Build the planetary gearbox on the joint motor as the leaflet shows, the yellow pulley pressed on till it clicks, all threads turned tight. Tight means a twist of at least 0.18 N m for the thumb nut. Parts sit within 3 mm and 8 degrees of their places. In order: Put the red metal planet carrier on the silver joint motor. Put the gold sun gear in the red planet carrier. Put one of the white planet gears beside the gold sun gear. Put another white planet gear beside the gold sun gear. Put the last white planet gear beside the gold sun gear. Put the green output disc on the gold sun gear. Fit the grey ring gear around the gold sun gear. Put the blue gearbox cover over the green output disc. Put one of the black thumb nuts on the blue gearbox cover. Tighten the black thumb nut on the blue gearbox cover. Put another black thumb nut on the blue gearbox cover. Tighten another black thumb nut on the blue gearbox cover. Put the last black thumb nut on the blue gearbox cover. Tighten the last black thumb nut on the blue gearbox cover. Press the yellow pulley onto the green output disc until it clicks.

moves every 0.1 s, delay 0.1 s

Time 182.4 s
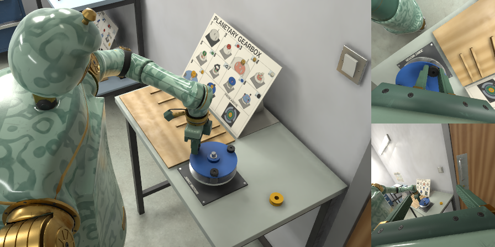C543 R535639316533507594594505467110e463683263 L511744474501600500536500593024e451689516

L500502501501560500500
L500502501501561500500
L500502501501561500500e499504498
L500502501501561500500
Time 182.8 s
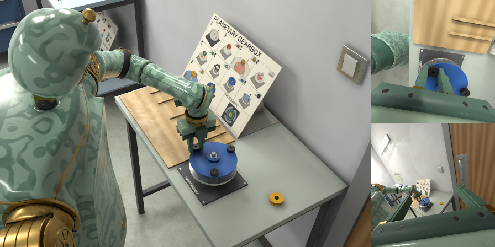C543 R535639316533507594594505467110e463683262 L510744474501600500594499533024e451690515

L501502501501561500500
L501502501501561500500e499504497
L501502501500561500500
L501502501500561500500e499505496
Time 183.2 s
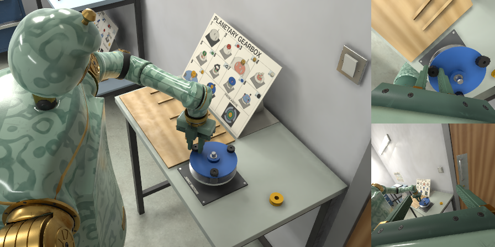C543 R535639316533507594594505467110e463683262 L510744474501600500586499449024e450691515

L501502501501561500500
L502501501501560500500
L502501501500560500500e499505497
L502501501500561500500
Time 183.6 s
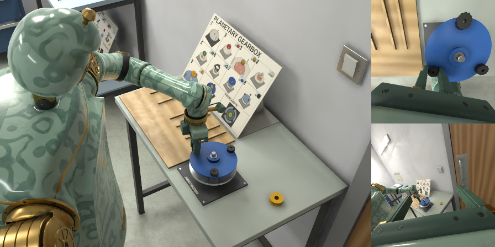C543 R535639316533507594594505467110e463683263 L510744474501600500516500401024e450692514

L502501500501561500500
L502501500500561500500e500505496
L502501500500557500500
L502501500500540500500
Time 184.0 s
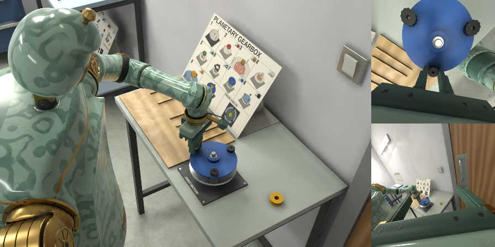C543 R535639316533507594594505467110e463683263 L510744474500600500434500425024e449694513

L502501499500520500510
L501501499500505500500
L501501500500493500500
L500500500500471500500
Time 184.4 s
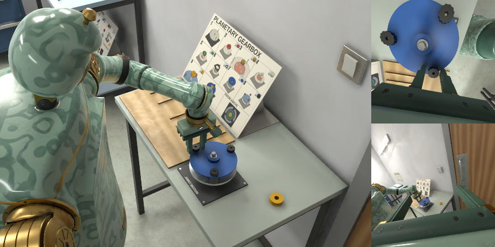C543 R536639316533507594594505467110e463683262 L511745474500600500412500452034e449695513

L499499500500451499500e500499501
L499499500500442499500
L500500500500441500500
L500499501500440500500e501497501
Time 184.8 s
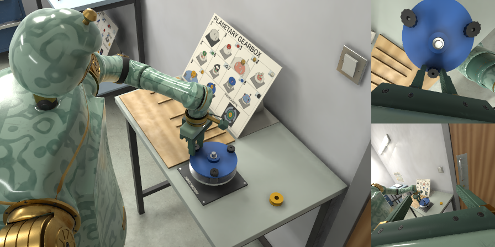C543 R535639316533507594594505467110e463683262 L510745474501600500453500412034e449694513

L500499500500440500500
L499500500500440500500
L500500500500440500500e501498501
L500500500500440499500
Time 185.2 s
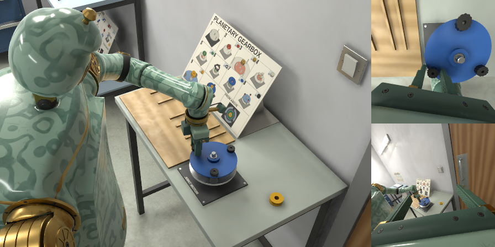C543 R535639316533507594594505467110e463683263 L511745474500600500537500407034e450692514

L499500500500440499500
L499500500500440500500
L500499500500440500500e502499500
L500499500500440500500
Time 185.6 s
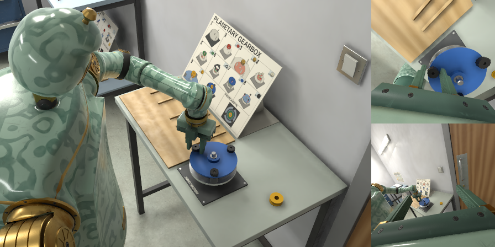C543 R535639316533507594594505467110e463683263 L510745474501600500595499469034e450691515

L499500500500440500500
L500500500500440500500e501499501
L500500500500440500500
L500500500500440500500
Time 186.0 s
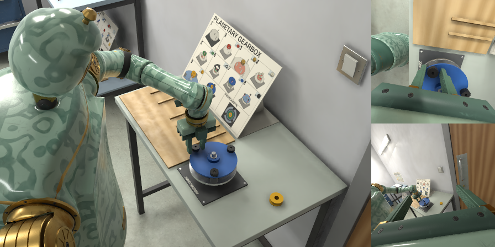C543 R535639316533507594594505467110e463683263 L510745474501600500585499552034e451690515

L500499500500440500500
L499499500500440499500e500499500
L499500500500440499500
L499500500500440500500
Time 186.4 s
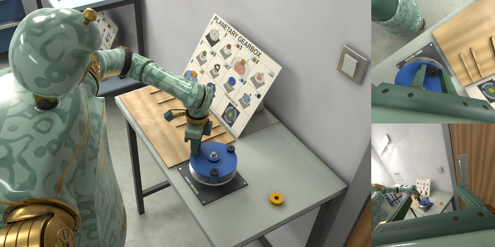C543 R535639316533507594594505467110e463683262 L510745474501600500504500600034e451689516

L500499500500440500500
L500500500500440500500e500499501
L500500500500440499500
L500500500500439499500
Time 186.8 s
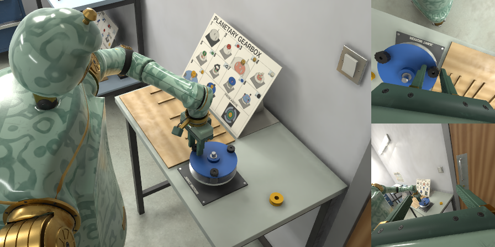C543 R535639316533507594594505467110e463683263 L510745474500600500434500575034e452688516

L500499500500443499466
L500499500500460500500
L500499500500480500500e499502499
hold
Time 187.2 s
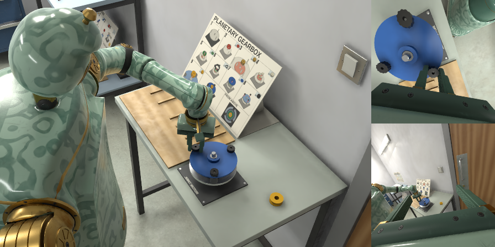C543 R535639316533507594594505467110e463683263 L510745474500600501400500509025e452687517

hold
L500499500500500500500
hold
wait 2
L500499499500504500500
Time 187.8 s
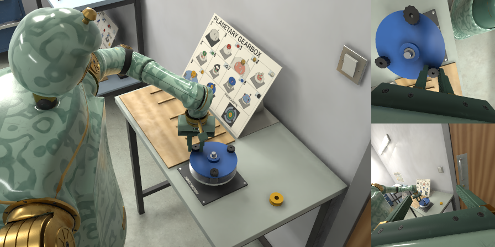C543 R535639316533507594594505467110e463683263 L510745474500600501400500502025e452688517

L500499499500511500500
L500499499499530500500
L500499499499549500500
L500499500500558500500
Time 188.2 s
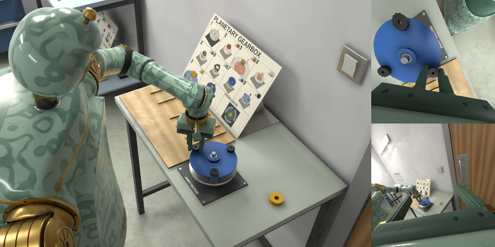C543 R535639316533507594594505467110e463683263 L510745474501600500405500531025e452688517

L500499500500560500500e499504498
L500499500500560501500
L500499500500560501500
L500499500500560500500
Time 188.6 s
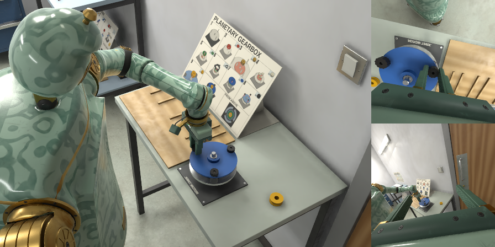C543 R535639316533507594594505467110e463683262 L510745474501600500473500596025e451689516

L500499500500560500500e499503498
L500499500500561500500
L500499500500560500500
L500499500500560501500
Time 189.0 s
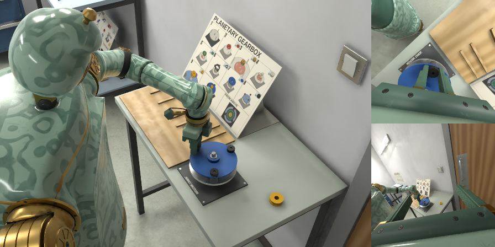C543 R535639316533507594594505467110e463683263 L510745474501600500547500588025e451690516

L500499500500560501500e500504498
L500499501500560500500
L500499501500560500500
L500499501500560500500e499503498
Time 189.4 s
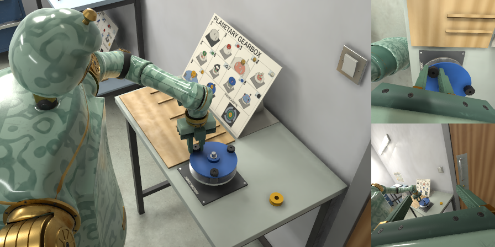C543 R535639316533507594594505467110e463683262 L510745474501600500600499510025e450691515

L501499501500559500500
L501499501500560500500
L501499501501561500500
L501499501501560500500e499504497
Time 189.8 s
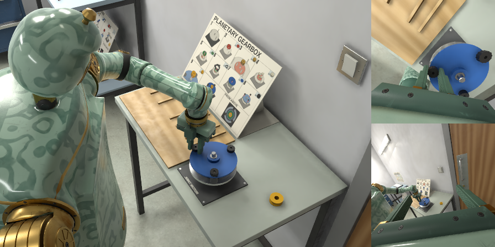C543 R535639316533507594594505467110e463683262 L510745474500600500579499439025e450692515

L501499501500560500500
L501499501500560500500
L501499501500560500500e500504498
L501499500500560500500
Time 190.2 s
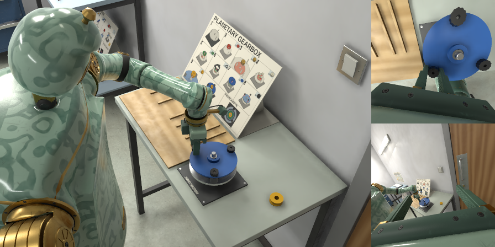C543 R535639316533507594594505467110e463683263 L510745474500600500504500400025e449693514

L501499500500560500500
L501498500500560500500e499503497
L501498500500557500500
L501498500500539500500
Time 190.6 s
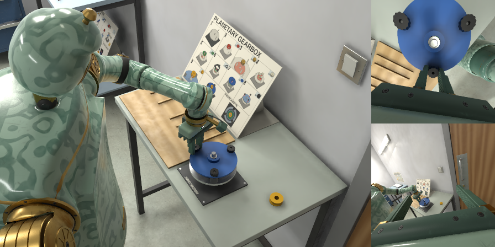C543 R535639316533507594594505467110e463683263 L510745474500600500420500440025e449695513

L501498500500519500510
L501498500500504500500
L501498500500492500500
L499500499500471500500
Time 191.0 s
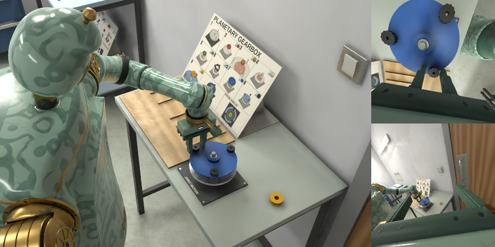C543 R535639316533507594594505467110e463683263 L511744474501600500413501450035e449694513

L499500500500451500500e501499501
L500500500500442500500
L500500500500441500500
L500500500500440499500e500498502
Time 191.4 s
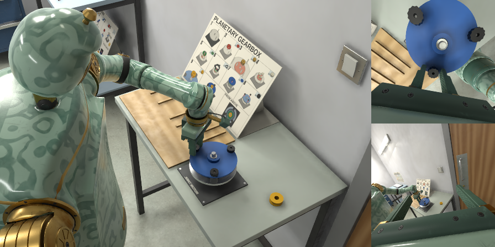C543 R535639316533507594594505467110e463683263 L511745474500600500463500407035e450694513

L499500500500440499500
L499500500500440500500
L500499500500440500500e501498501
L500500500500440500500
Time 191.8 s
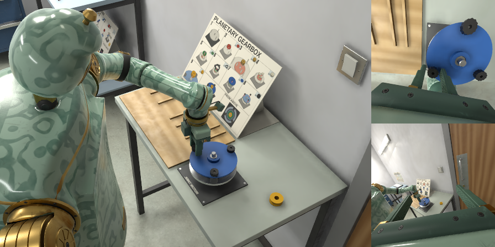C543 R535639316533507594594505467110e463683262 L511745474500600500547500412035e450692514

L499500500500441500500
L499499500500440500500e500498501
L500499500500440499500
L500500500500440499500
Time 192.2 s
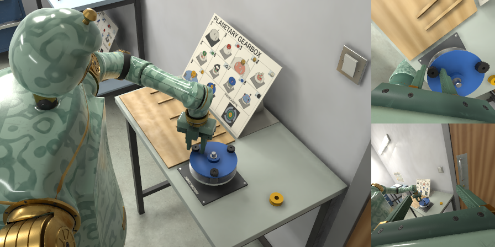C543 R535639316533507594594505467110e463683262 L510745474500600500598500479035e450691515

L500500500500441500500
L500500500500440500500e502499500
L500499500500440500500
L499499500500439500500
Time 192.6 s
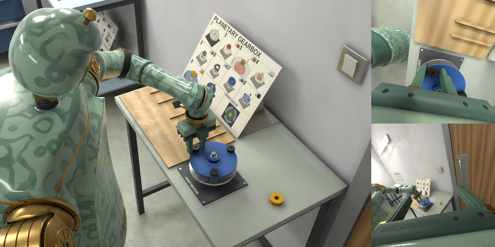C543 R535639316533507594594505467110e463683263 L511745474501600500579499561035e451690515

L499499500500440500500
L500500500500440500500e500499501
L500500500500440499500
L499500500500440499500
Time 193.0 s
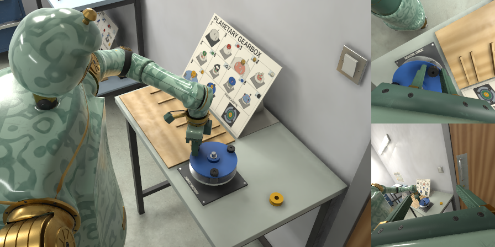C543 R535639316533507594594505467110e463683263 L511745474500600500505500600035e451689516

L499499500500440500500e500499501
L500500500500440500500
L500500500500440500500
L500499500500440499500
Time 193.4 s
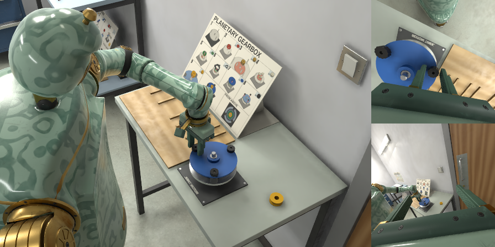C543 R535639316533507594594505467110e463683263 L510745474500600501426500568035e452689516

L500499500500444499465e499499501
L499500500500461500500
L500500500499480500500
L500500500500493500500
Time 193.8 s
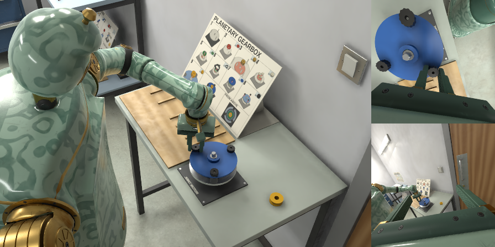C543 R535639316533507594594505467110e463683263 L510744474500600500400500507025e452688517

hold
hold
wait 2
L500500500500503500500
L500500500500510500500
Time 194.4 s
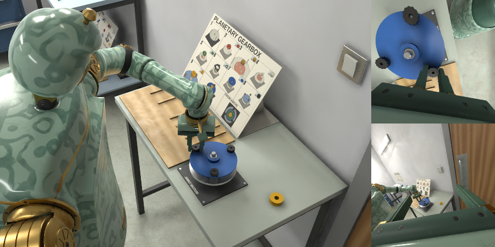C543 R535639316533507594594505467110e463683263 L510744474500600500400500504025e452688517

L500500500500530500500
L500500500500549500500
L500500500500557500500e499504498
L500500500500559500500
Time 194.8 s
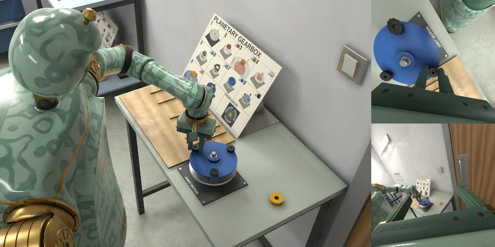C543 R535639316533507594594505467110e463683262 L510744474501600500410500543025e452688517

L500500500500560501500
L500500500500560501500
L500500500500561501500e499504498
L500500500500561501500
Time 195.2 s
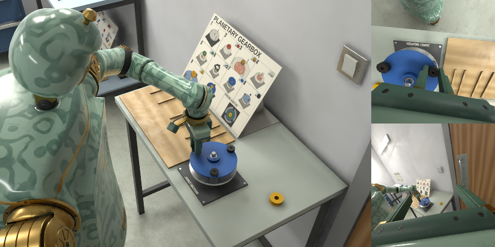C543 R535639316533507594594505467110e463683262 L510745474501600500484500599025e451689516

L500500500500561500500
L500500500500560500500
L500500500500560500500e499504497
L500500501500560500500
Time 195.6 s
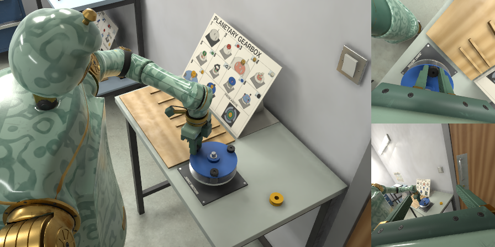C543 R535639316533507594594505467110e463683262 L510745474501600500557500582025e451690516

L500500501500560500500
L500500501500560500500
L501500501501560500500e500504497
L501500501501560500500
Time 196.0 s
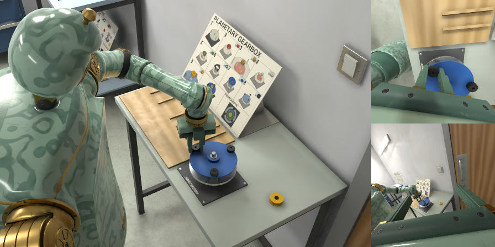C543 R535639316533507594594505467110e463683263 L510745474501600500599499510025e450690515

L501499501500560500500
L501499501500560500500e499504498
L501499501500560500500
L501499501501560500500
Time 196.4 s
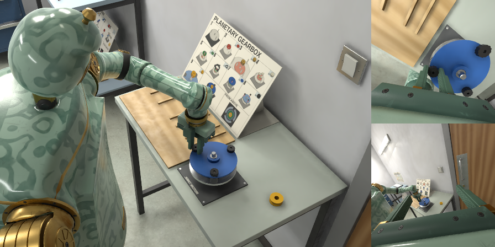C543 R535639316533507594594505467110e463683263 L510745474501600500572499430025e450692515

L501499501501559500500e500503497
L501499500500560500500
L501499500500560500500
L501499500500560500500e500504498
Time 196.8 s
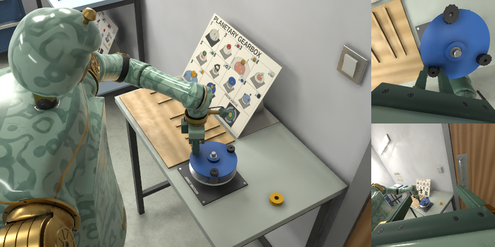C543 R535639316533507594594505467110e463683263 L510745474500600500492500400025e449693514

L501499500500560500500
L501499500500556500500
L501499500500540500500
L501499500500520500510
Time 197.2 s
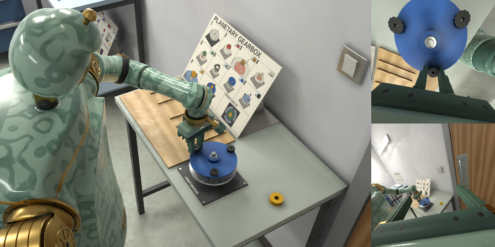C543 R535639316533507594594505467110e463683262 L510745474501600500420500440025e449694513

L501499500500504500509
L501499500500491500500e500502498
L500500500500471500500
L499500500500452500500
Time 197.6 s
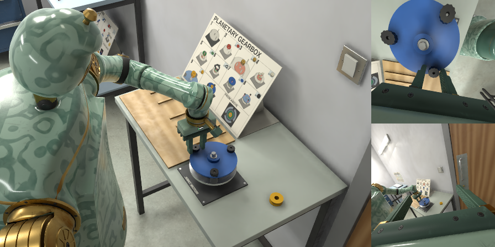C543 R535639316533507594594505467110e463683262 L511744474501600500413501450034e449695513

L499500500500442500500e501498502
L500499500500440499500
L500500499500440499500
L499499500500440500500e501497501
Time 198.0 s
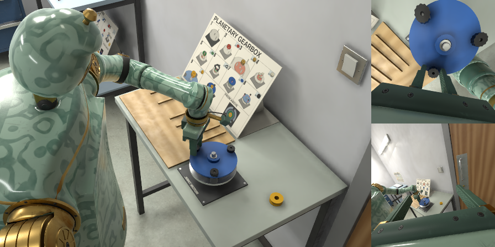C543 R535639316533507594594505467110e463683262 L511745474501600500472500404034e449694514

L499500500500440500500
L500500500500440500500
L500500500500440500500e501498501
L500499500500440500500
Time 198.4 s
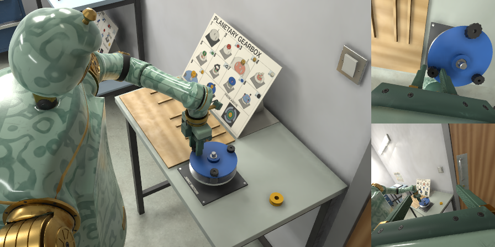C543 R535639316533507594594505467110e463683263 L511745474501600500556500417034e450692514

L499499500500440499500
L500499500500440499500e501498501
L500500500500440500500
L500500500500440500500
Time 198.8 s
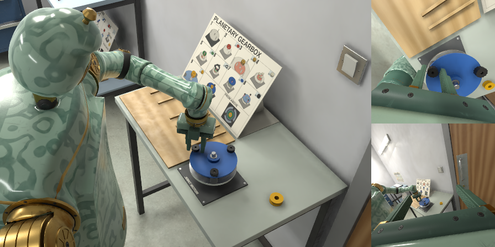C543 R535639316533507594594505467110e463683263 L511744474501600500599499489034e450691515

L499500500500440500500
L499500500500440500500e500499501
L500500500500440500500
L500499500500440500500
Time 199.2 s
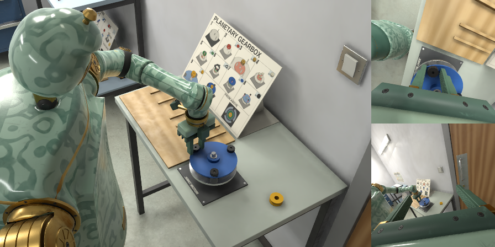C543 R535639316533507594594505467110e463683263 L510745474501600500572499569034e451690516

L500499500500440499500e500498501
L499500500500440499500
L499500500500441500500
L500499500500440500500
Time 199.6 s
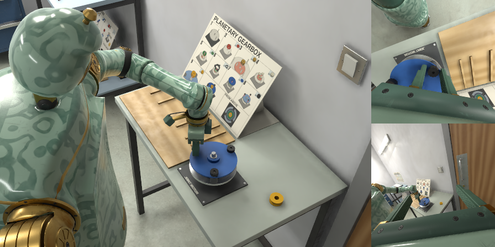C543 R535639316533507594594505467110e463683263 L510745474501600500493500600034e451689516

L500500500500439500500e500499501
L500500500500440499500
L499500500500440499500
L500499500500444499466
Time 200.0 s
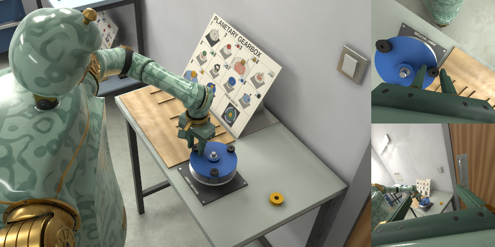C543 R535639316533507594594505467110e463683263 L510745474500600500419500559034e452688516

L500499500499461500500e499501500
L500499500500480500500
L500499500500492500500
hold
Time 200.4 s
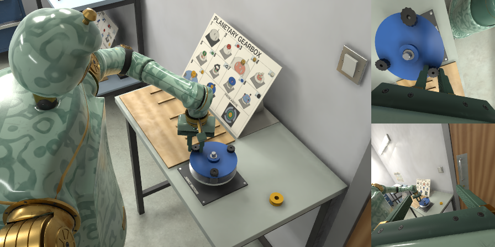C543 R535639316533507594594505467110e463683263 L510745474500600500400500505024e452688517

hold
hold
hold
L500499500500504500500
L500499500500511500500
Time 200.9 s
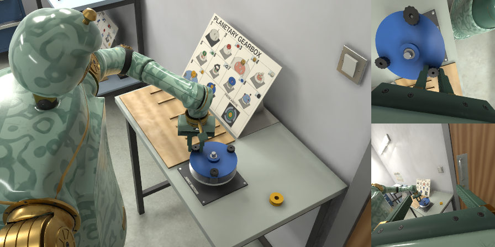C543 R535639316533507594594505467110e463683262 L510745474500600500400500503024e452688517

L500499500500530500500
L500499500500548500500
L500499500500558500500
L500499500500560500500e499503498
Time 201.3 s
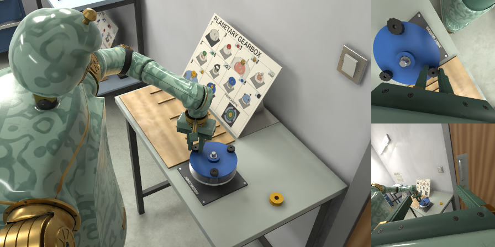C543 R535639316533507594594505467110e463683262 L510745474500600500409500542024e452688517

L500499500500561500500
L500499500500560501500
L500499500500560501500
L500499500500560501500e499504498
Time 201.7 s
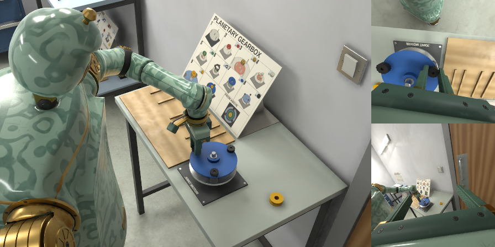C543 R535639316533507594594505467110e463683262 L510745474501600500473500596024e451689516

L500499500500560500500
L500499500500560500500
L501499500500560500500
L501499500500560500500e500504498
